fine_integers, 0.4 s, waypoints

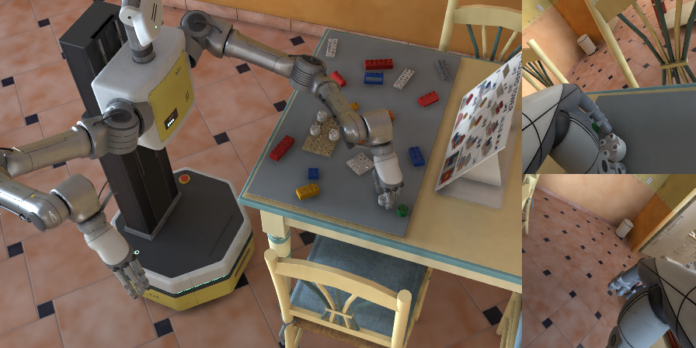R 371 -621 284, 0 0 -100, 90 -43 0, 104, tips 9 -10 133, 25 112 135, 7 113 135, -11 113 131. L 814 -17 31, 0 0 -100, -69 72 0, 28, tips 14 -20 134, 16 -81 135, 7 -47 80, -11 -44 71. Base. Camera 1070 -1174 1608, -31 55 -78, 91 41 -7
37088,-62137,28436,26543,16766,-23,10370,877,-990,13310,2489,11225,13492,651,11268,13534,-1137,11308,13135,81366,-1733,3111,11757,-29096,13,2786,1359,-2028,13416,1648,-8132,13514,697,-4735,8006,-1109,-4350,7104,0,0,0

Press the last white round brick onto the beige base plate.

37093,-62136,28437,26543,16767,-22,10370,878,-985,13311,2491,11221,13493,655,11266,13535,-1140,11305,13136,81348,-1751,3141,11756,-29097,15,1872,1504,-2751,13416,1652,-7566,13515,695,-4735,8015,-1109,-4349,7113,0,3,3
